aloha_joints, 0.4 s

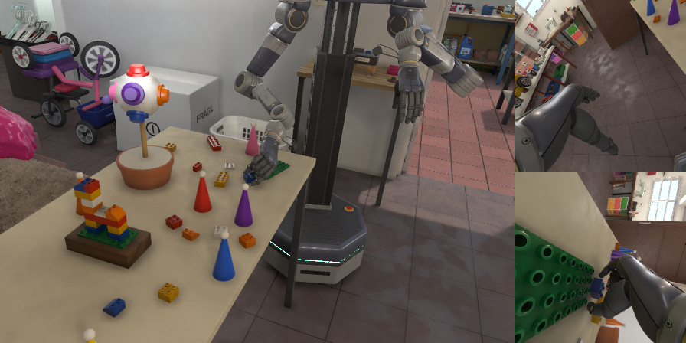R joints 68 30 -96 85 -25 -50 9, 548 -314 764, 29 -70 -66, 92 38 0, 37, tips 15 11 124, 16 82 126, 6 43 74, -10 40 65, -22 39 59. L joints 48 60 -76 125 36 -100 57, 431 148 975, -1 0 -100, -100 0 1, 96, tips 15 12 123, 21 -106 124, 4 -106 125, -13 -107 122, -28 -104 102. Torso joints 574. Base. Camera 1682 -276 1422, -87 -1 -49, -5 100 5
[0.839, 1.042, -1.323, 2.182, 0.635, -1.747, 0.987, 1.00, 0.015, 0.012, 0.123, 0.021, -0.106, 0.124, 0.004, -0.106, 0.125, -0.013, -0.107, 0.122, -0.028, -0.104, 0.102, 1.189, 0.517, -1.678, 1.483, -0.433, -0.876, 0.160, 0.38, 0.015, 0.011, 0.124, 0.016, 0.082, 0.126, 0.006, 0.043, 0.074, -0.010, 0.040, 0.065, -0.022, 0.039, 0.059, 0.574, 0.000, 0.000, 0.000]

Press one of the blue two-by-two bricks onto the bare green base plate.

[0.839, 1.042, -1.323, 2.182, 0.635, -1.746, 0.987, 1.00, 0.015, 0.012, 0.123, 0.021, -0.106, 0.124, 0.004, -0.106, 0.125, -0.013, -0.107, 0.122, -0.028, -0.104, 0.102, 1.196, 0.611, -1.618, 1.538, -0.079, -0.886, 0.044, 0.39, 0.016, 0.011, 0.124, 0.016, 0.082, 0.126, 0.007, 0.043, 0.074, -0.010, 0.040, 0.066, -0.022, 0.039, 0.059, 0.574, 0.000, 0.000, 0.000]
